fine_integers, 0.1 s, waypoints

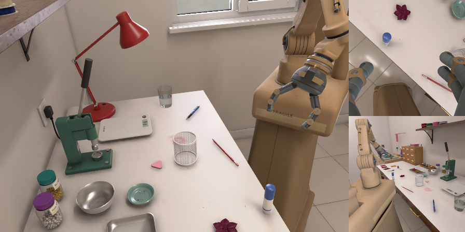R 452 86 272, 52 -24 -82, 0 -96 29, 76, tips 0 -47 122, 10 44 123, -10 44 123. Camera 1070 206 631, -68 -52 -51, -58 81 -6
45216,8612,27178,27512,1189,7772,7593,0,-4682,12216,967,4352,12297,-967,4352,12297

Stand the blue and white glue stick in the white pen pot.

48320,9003,22033,28632,508,7980,6006,0,-4082,12216,967,3152,12298,-967,3152,12298
